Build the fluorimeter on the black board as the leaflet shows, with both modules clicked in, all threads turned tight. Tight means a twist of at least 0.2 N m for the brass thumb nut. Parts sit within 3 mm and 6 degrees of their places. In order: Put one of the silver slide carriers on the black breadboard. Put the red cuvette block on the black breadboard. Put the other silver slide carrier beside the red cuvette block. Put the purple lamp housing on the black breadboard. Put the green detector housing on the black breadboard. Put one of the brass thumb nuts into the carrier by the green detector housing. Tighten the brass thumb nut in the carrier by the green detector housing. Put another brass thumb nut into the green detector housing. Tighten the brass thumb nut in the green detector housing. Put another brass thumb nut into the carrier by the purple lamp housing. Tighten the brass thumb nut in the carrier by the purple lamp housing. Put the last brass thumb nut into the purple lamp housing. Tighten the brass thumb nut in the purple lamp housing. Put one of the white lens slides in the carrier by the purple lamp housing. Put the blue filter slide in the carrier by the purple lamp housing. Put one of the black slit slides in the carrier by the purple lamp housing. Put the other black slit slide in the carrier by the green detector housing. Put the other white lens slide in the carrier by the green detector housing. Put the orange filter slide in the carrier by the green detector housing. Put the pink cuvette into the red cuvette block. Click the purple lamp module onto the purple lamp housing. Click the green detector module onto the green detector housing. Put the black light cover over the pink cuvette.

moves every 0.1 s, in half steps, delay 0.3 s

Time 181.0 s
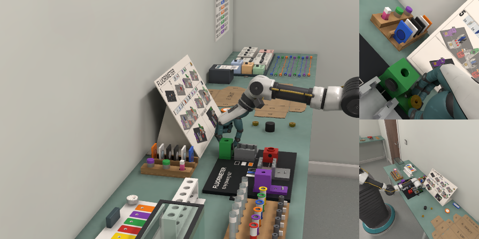C520 R539667639500600500400500502019t515528624i524563626m506561625r490540566l478539559e632616600

R501496497500550500500r500500497l501500498
R501496497500552500500t505524491i498486495m499489495r500500497l500500498
R501496497503536501500t505526491m499488495r500500497l500500498
Rt506520493i498490496m499490496l500500498
Rr500501497l500501498
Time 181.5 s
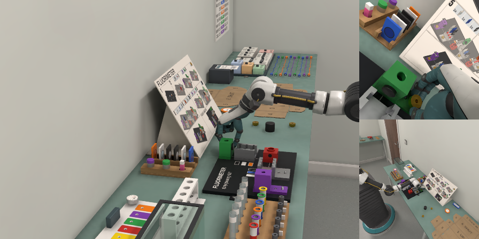C520 R539667639500600499403500525016t513530624i524561626m507561625r490540561l479539555e633619597

R502496499500500500500t507523492i497489496m499489495l500501498
Rt508526491i497488496m500488495
R502494499500510500500t508529489i497486495m500487494r500501499l500501499
R502496499500530500500
R501496497500546500500r499502499l500501499
R501496497500554500500t507525490i496487495m499489495
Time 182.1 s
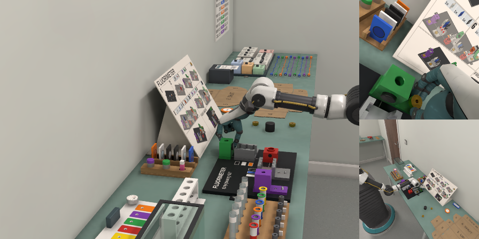C520 R539668639500600500407500536016t513530624i525561625m506561625r490541557l479541552e633621594

R501496497500544500500t507527490i496486495m499488495
R501496497500526500500t507529489i496485495
hold
hold
hold
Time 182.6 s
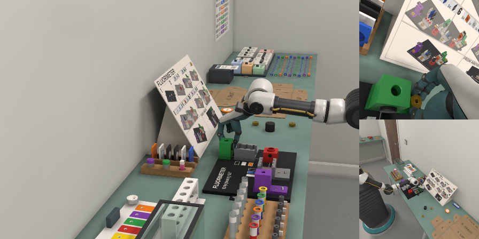C520 R539668639500600500422500563016t514530624i524561625m506561625r490543556l478542551e631622589

R503496501t503515495i499492497m500494497
R502496504t499500500i500499500m500500501
Rt499498500i500502500m500502500
R503496501502494499500t500497500i500504500m500505500
R502496499500464500500t500496500i500508500m500508500r500499502l500499501
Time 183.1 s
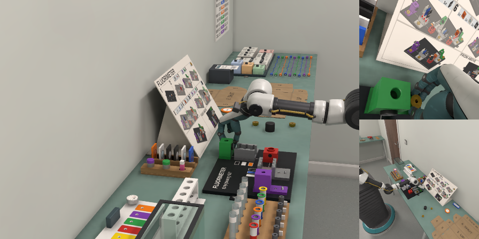C520 R539667639500600500425500566016t515530624i523562626m506560625r490543556l478542551e630622589

R504496498500428500500t500497499i500506499m500506500r501497503l501497503
R503496501501406502500t500499499i500503499r500498506l500499504
R504496498501400502500t500501500r500499504l500499503
R501494497499412503500i500499500r500500503l500501504
R500492496498444501500r500500502l501499504
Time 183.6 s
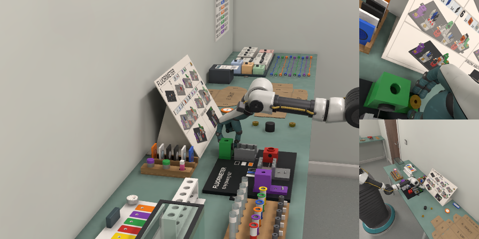C520 R539668640501600500413501550029t515524625i524569626m506568625r490541558l478540552e632621592

Rr500500502l501499504
Rr500500502
R504496498500500500500r500500502
Rr500500502
Rt500503500i500499500m500498500
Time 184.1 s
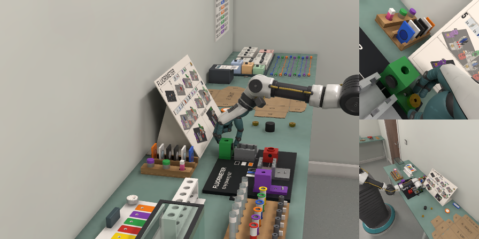C520 R539667640500600500400500495028t515525624i524568625m506568625r490540563l479539558e631615601

R503496496t500505500i500496500m500496500
Rt500505500m500496500
R502498495t500505500i500496500m500496500
R501498493t500500499i500501500m500496500
Rm500496500
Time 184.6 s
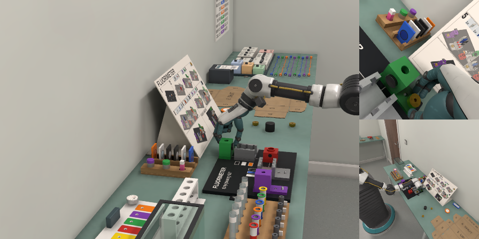C520 R539667640500600500400500495024t515527625i524567625m506566625r490540566l479539560e631615601

R502496495t501500500m500498500
Rt501509499i500496500m500498499
Rt502517496i499492498m500495497r500500497l500500498
R503496496500514500500t503523492i499489497m500492496l501500497
R501496497500532500500t503524491i498489496m500490495r500500497
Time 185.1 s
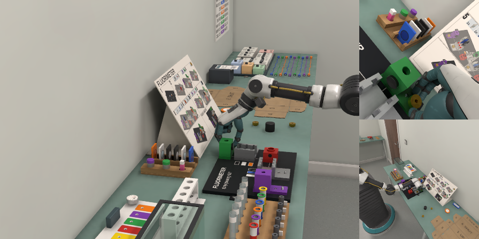C520 R539668639500600500400500495021t514528624i524566625m506562625r490540566l479539560e631615601

R500494496501548502500t503526490i498488496m500489495r500500497l501501497
R500494496501552502500t505526490i498487496m500488495r500500497
R500494496501542502500i498488496r500500497l500500498
Rr500501497l500500498
Rt508526489l500500498
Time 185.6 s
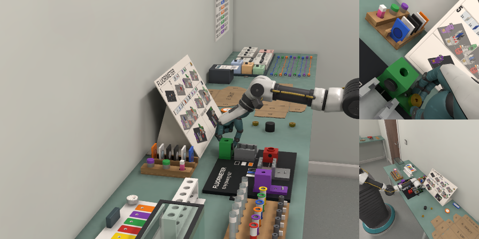C520 R539668640500600500401500511015t512532624i524564625m506561624r490540562l479539556e633618599

hold
Rt509526490r500501498l500501498
R498494496500506500500
R498494496500524500500
R498494496500542500500r499501499l500501499
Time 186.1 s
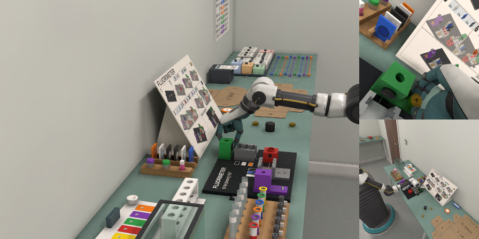C520 R540668639500600500404500529015t512532623i524563625m507561625r490541558l479540553e634620596

R500494496500552500500
R498494496501548502500
R498494496501532502500t509526489m498488494r500501500
hold
Rt511527489
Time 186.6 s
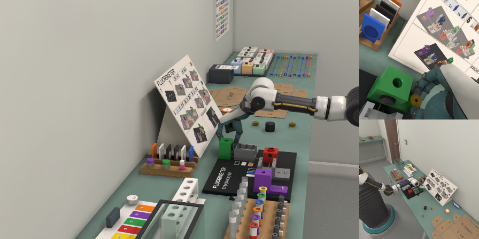C520 R540668639500600500412500548015t512532624i524563625m507561625r490542556l478541551e633622592

hold
Rt510524491m500491496
R497494499t504511497i499495499m500496499
R498494501500502500500t499500500i500501500m500501500
R499494503t500498500i500503500m500503500
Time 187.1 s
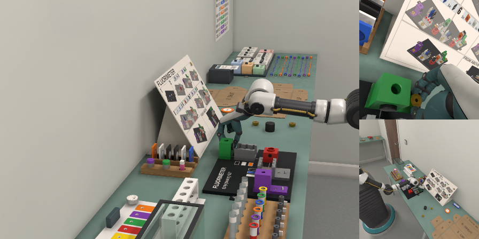C520 R540668639500600500420500560014t512532624i524563625m505560624r490543556l478541551e632622590

R501494502500500500500t500496500i500505500m500505500
R500494500500478500500
R502496499500446500500i500501500
R502496499502420499500i500499500
R504496498501412502500t501499500
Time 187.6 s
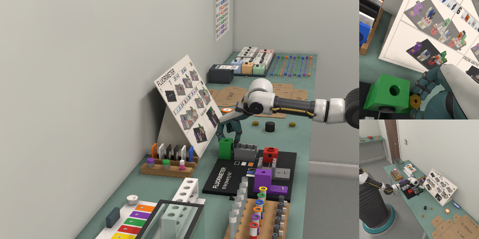C520 R539668640500600499420500560023t511527624i524567625m505564624r490543556l478541551e631622590

R501494497501432502500t502498500m501502500r500498504l501498503
Rt503498500i500501500r500499504l501498505
R501494497m501502501r500500505l500499504
Rr500499505l500500502
Rr500499505l500500502
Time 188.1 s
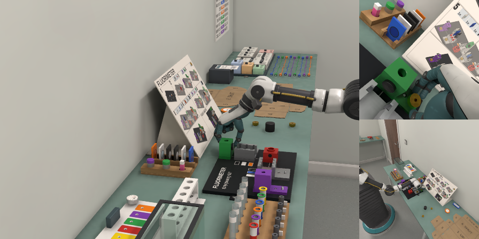C520 R539668640500600500400500509026t513526624i524567625m505567624r490541558l479540553e633618599

Rr500499503
Rr500500502l500500502
R504498498
Rl501500502
hold
hold
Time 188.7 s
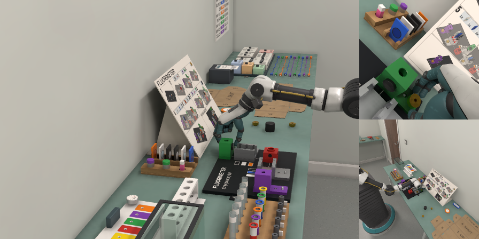C520 R539667640500600500400500508028t514525624i524568625m506568625r490540565l478539557e632617599

R503496496500498500500t501504500i499496500m500495500
hold
R502496495m500495500
Rt500503500i500501500m500495500
R502496495m500495500
Rt500499500i501500500m500499499
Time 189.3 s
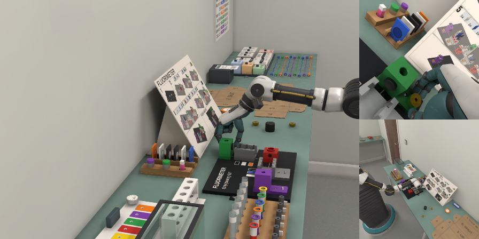C520 R539668640500600500400500507022t515528624i524566625m506564625r490541566l479539559e633617599

Rt501508498i500495499m500496498r500500499
R503496496500504500500t502517495i499491498m500492496r500500497l500500497
R503496496500520500500t503524492i498488497m499488495
R503494496500538500500t502517495i498492498m499491496r500500497
R500494496500550500500t503519493i498491497m500490495r500500497l501501498
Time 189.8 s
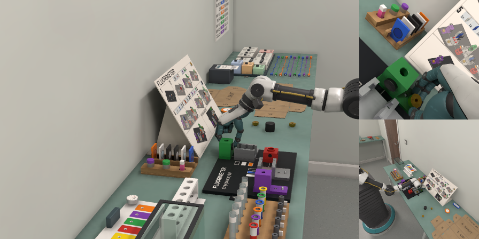C520 R539668640500600500400500507018t515530624i524564625m506561625r490541565l479539559e632617599

R501494497501552502500t504521492i498489496m500489495l501501498
R501494497501536502500t505524491i498488496m500488494r500500497l501501498
R501494497501518502500l500500498
Rr500501497l500500498
Rl500500498
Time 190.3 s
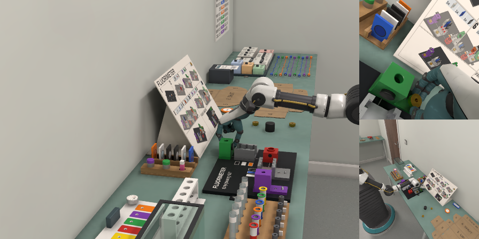C520 R540668640500600500407500537016t514531623i523564625m506560625r490540561l479540555e633620595

hold
R500494496500510500500r499501498l500501499
R500494496500530500500
R500494496500546500500
R501494497500554500500
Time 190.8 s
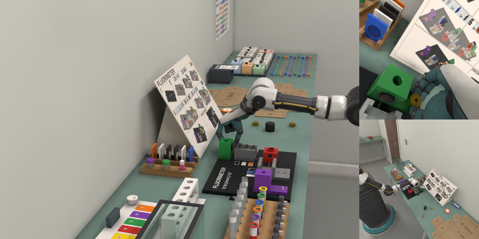C520 R540668640500600500409500541016t514531624i523564625m506560625r490541557l479541552e634621594

R501494497500544500500
R502494499502526499500t508524490r500501499
hold
hold
Rt511525491m499486494
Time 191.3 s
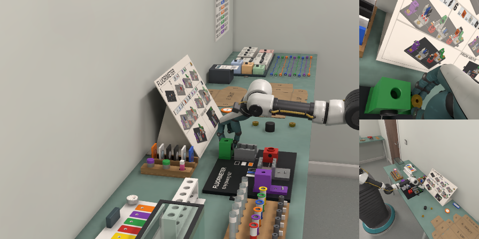C520 R539668639500600499427500568016t511531623i523562625m507562625r490542556l478542551e631622589

hold
Rm499491496
R498494496t504513496i499494498m500496498
R499494498t499500500i500499500m500501500
R500494500t499498500i500502500m500503500
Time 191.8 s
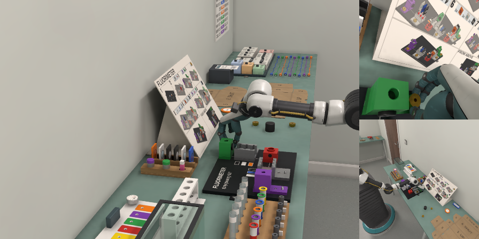C520 R540668640501600500428500569014t514531623i523564625m506558624r490543556l478542551e630622588

R500496500t500496500i500504500m500505500
R502496499500480500500i500504500
R502496499500444500500i500501500
R504496500500412500500
R504496498499402503500t501499500i500499500m500504501r500500503l500499502
R504496498499402503500i500501500m500504501r500499504l500498505
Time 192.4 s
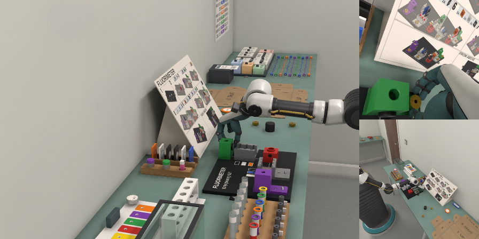C520 R539668640501600500423500564024t513526624i523568625m506563624r490543556l478542551e630622589

R501494497499426503500t501499501m500504501r500497504
R501494497500458500500r500497504l501499504
R502496495500486500500
R503496496t501500500r500500502
Rr500500502l500500502
